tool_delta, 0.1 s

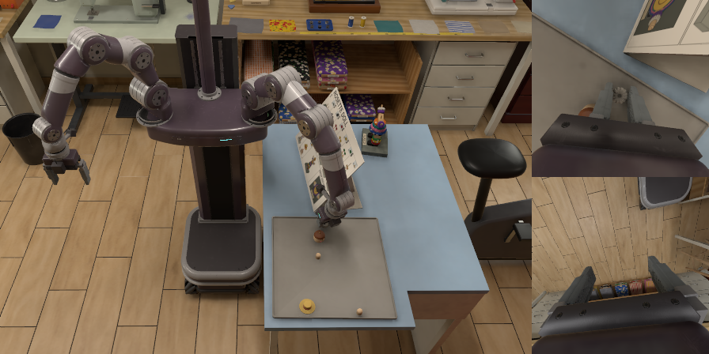R -626 1126 976, 0 100 0, 100 0 1, 94. L 234 1339 969, -12 94 31, 93 0 36, 29. Base. Camera 1374, 1 75 66, 100 -1 0

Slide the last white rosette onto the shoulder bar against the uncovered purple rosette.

R500500500 L515503462499500496490 B500500500
